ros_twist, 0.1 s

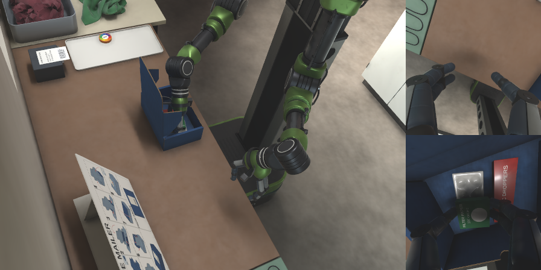R 453 62 41, 5 -3 -100, -20 -98 2, 53, tips 0 -36 145, 12 35 147, -12 34 147. L 396 451 176, 17 6 -98, 35 -94 0, 66, tips 0 42 146, 12 -41 147, -12 -41 147. Base. Camera 885 843 1223, -35 -47 -81, -90 42 14

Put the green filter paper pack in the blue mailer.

right_twist: {linear: {x: 0.000, y: -0.001, z: -0.014}, angular: {x: 0.00, y: 0.00, z: 0.00}}
right_gripper: {position: 0.038}
right_thumb: {thumb_x: 0.000, thumb_y: 0.000, thumb_z: 0.000}
right_index: {index_x: 0.000, index_y: 0.000, index_z: 0.000}
right_middle: {middle_x: 0.000, middle_y: 0.000, middle_z: 0.000}
left_twist: {linear: {x: 0.000, y: 0.000, z: 0.000}, angular: {x: 0.00, y: 0.00, z: 0.00}}
left_gripper: {position: 0.066}
left_thumb: {thumb_x: 0.000, thumb_y: 0.000, thumb_z: 0.000}
left_index: {index_x: 0.000, index_y: 0.000, index_z: 0.000}
left_middle: {middle_x: 0.000, middle_y: 0.000, middle_z: 0.000}
cmd_vel: {linear: {x: 0.000, y: 0.000}, angular: {z: 0.00}}
